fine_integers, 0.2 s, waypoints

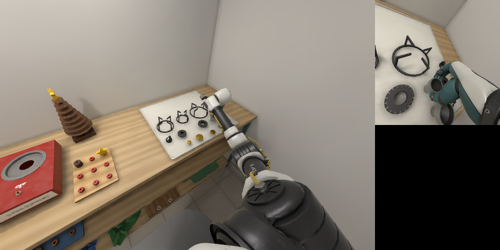R 522 -599 69, 0 0 -100, 70 -71 0, 37, tips 15 20 124, 24 73 126, 6 72 125, -10 40 60, -21 40 55. Base. Head -36 41. Camera 91 -55 611, 57 -43 -70, -58 -81 3
52154,-59925,6910,-29052,-11919,19,3726,1515,2028,12443,2373,7288,12562,603,7219,12522,-955,3993,6015,-2099,3972,5465,0,0,0,-6199,7226

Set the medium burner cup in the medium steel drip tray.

52195,-59992,10556,-29061,-11928,-2,2265,1593,3410,12182,2285,6513,12434,598,6460,12316,-957,4047,5761,-2088,4019,5307,1,-4,0,-6195,7226
